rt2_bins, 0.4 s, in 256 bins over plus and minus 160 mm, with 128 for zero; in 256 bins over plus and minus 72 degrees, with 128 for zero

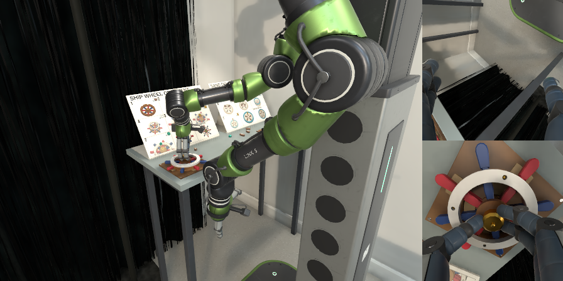R 447 103 845, 0 1 -100, -66 75 1, 17, tips 0 -19 144, 12 14 145, -12 16 146. L 176 138 738, 34 -60 -72, -17 71 -68, 126, tips 0 75 145, 12 -74 147, -12 -74 147. Base. Camera -269 586 1225, 71 -62 -35, -67 -74 -4

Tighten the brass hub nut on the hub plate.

0 127 128 128 128 128 45 251 128 128 128 128 128 128 128 128 128 128 128 128 128 128 128 0 128 128 128 128 128 128 128 128 128 128 128 128
